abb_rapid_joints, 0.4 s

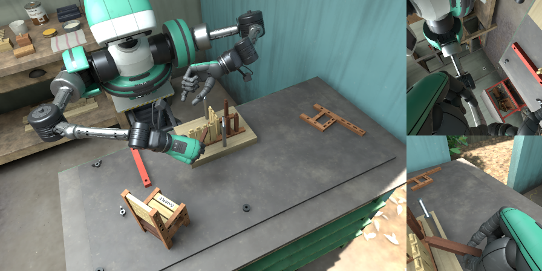R joints 108 27 -89 80 121 -51 18, 559 82 149, -41 46 -78, 76 65 -2, 2, tips 15 33 124, 17 56 126, 6 44 65, -10 41 57, -22 41 52. L joints -51 117 82 101 164 -70 -148, 486 97 289, 48 -79 -38, 88 46 14, 17, tips 15 -24 125, 15 -69 126, 7 -43 74, -10 -40 66, -22 -39 60. Torso joints 165. Base. Camera 1126 -80 843, -64 21 -74, 40 91 -9
T_ROB_R: MoveAbsJ [108.0,27.3,-88.6,80.2,120.7,-50.6,17.5], vmax, fine, tool0;
T_ROB_R: g_MoveTo 2.0;
T_ROB_R: Set_thumb [15.2,32.9,124.3];
T_ROB_R: Set_index [16.8,56.1,126.1];
T_ROB_R: Set_middle [6.4,43.8,64.6];
T_ROB_R: Set_ring [-10.0,41.2,57.1];
T_ROB_R: Set_little [-21.6,40.8,52.2];
T_ROB_L: MoveAbsJ [-50.8,117.1,82.4,100.5,163.6,-69.5,-147.7], vmax, fine, tool0;
T_ROB_L: g_MoveTo 17.2;
T_ROB_L: Set_thumb [15.1,-23.9,124.8];
T_ROB_L: Set_index [15.1,-69.1,125.6];
T_ROB_L: Set_middle [6.6,-43.1,73.9];
T_ROB_L: Set_ring [-9.7,-39.8,66.3];
T_ROB_L: Set_little [-21.5,-38.9,59.6];
Set_torso [165.0];
Set_base [0.0,0.0,0.0];

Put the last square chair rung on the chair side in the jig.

T_ROB_R: MoveAbsJ [100.5,44.9,-78.1,88.4,135.0,-49.8,16.3], vmax, fine, tool0;
T_ROB_R: g_MoveTo 0.0;
T_ROB_R: Set_thumb [17.1,47.7,119.8];
T_ROB_R: Set_index [18.5,41.8,120.3];
T_ROB_R: Set_middle [6.4,44.8,62.7];
T_ROB_R: Set_ring [-9.9,42.7,56.0];
T_ROB_R: Set_little [-21.5,41.4,51.2];
T_ROB_L: MoveAbsJ [-60.4,125.8,92.3,98.0,164.0,-60.0,-140.6], vmax, fine, tool0;
T_ROB_L: g_MoveTo 17.1;
T_ROB_L: Set_thumb [15.2,-23.8,124.8];
T_ROB_L: Set_index [15.0,-69.2,125.6];
T_ROB_L: Set_middle [6.6,-43.1,74.0];
T_ROB_L: Set_ring [-9.7,-39.7,66.2];
T_ROB_L: Set_little [-21.3,-39.0,59.5];
Set_torso [166.2];
Set_base [0.0,-0.1,0.0];
